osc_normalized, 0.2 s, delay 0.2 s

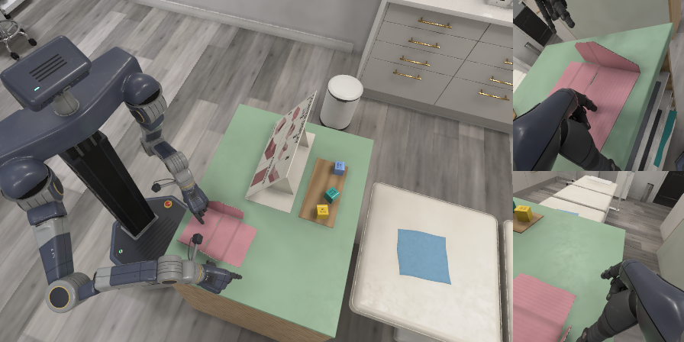R 592 -15 100, -14 38 -91, 97 24 -5, 71, tips 15 -12 123, 15 104 124, 6 43 74, -10 40 66, -22 39 59. L 342 100 17, -4 1 -100, -95 31 4, 67, tips 15 12 123, 14 -96 126, 6 -44 74, -10 -40 66, -22 -39 60. Base. Camera 835 -185 1209, -30 42 -86, 79 61 2

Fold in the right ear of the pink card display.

[0.082, -0.103, -0.002, -0.003, 0.001, -0.014, -0.48, 0.000, 0.000, 0.000, 0.000, 0.000, 0.000, 0.000, 0.000, 0.000, 0.000, 0.000, 0.000, 0.000, 0.000, 0.000, 0.094, -0.120, -0.001, 0.004, -0.007, 0.002, -0.35, 0.000, 0.000, 0.000, 0.008, -0.006, 0.001, 0.000, 0.000, 0.000, 0.000, 0.000, 0.000, 0.000, 0.000, 0.000, 0.000, 0.000, 0.000]
